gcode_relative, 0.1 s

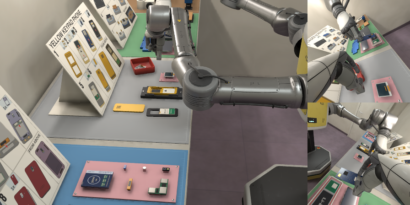R 622 -318 100, -12 0 -99, 0 100 0, 7, tips 17 34 123, 18 67 124, 7 48 68, -11 47 60. L 655 -135 75, 1 0 -100, -31 95 0, 7, tips 17 -34 122, 18 -68 124, 7 -47 80, -11 -43 71. Base. Camera 467 1250 740, 13 -84 -53, -99 -13 -4

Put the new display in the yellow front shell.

T1 G91 G1 X0.0 Y0.0 Z0.0 A0.0 B0.0 C0.0 S0.0
T2 G91 G1 X-8.6 Y4.4 Z0.5 A-0.1 B-0.1 C-3.6 S6.9
